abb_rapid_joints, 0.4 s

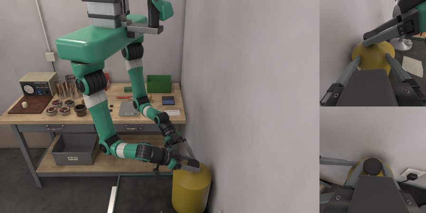R joints 21 7 112 -134 76 135, 457 -197 262, 76 45 -47, 51 -86 0, 50. L joints -41 10 96 2 -40 -2, 408 -159 228, 68 -61 -41, -67 -74 0, 80. Torso joints 552. Base. Camera 533 -895 1002, -27 80 -54, 95 33 1
T_ROB_R: MoveAbsJ [21.3,7.1,111.9,-134.1,75.6,134.6], vmax, fine, tool0;
T_ROB_R: g_MoveTo 50.4;
T_ROB_L: MoveAbsJ [-40.7,10.0,95.9,2.0,-40.0,-2.0], vmax, fine, tool0;
T_ROB_L: g_MoveTo 80.0;
Set_torso [552.2];
Set_base [0.0,0.0,0.0];

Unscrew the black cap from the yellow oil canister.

T_ROB_R: MoveAbsJ [26.6,17.9,96.5,-121.0,90.0,117.8], vmax, fine, tool0;
T_ROB_R: g_MoveTo 40.7;
T_ROB_L: MoveAbsJ [-40.7,10.1,95.5,1.7,-40.6,-1.9], vmax, fine, tool0;
Set_base [-0.1,-0.1,0.0];
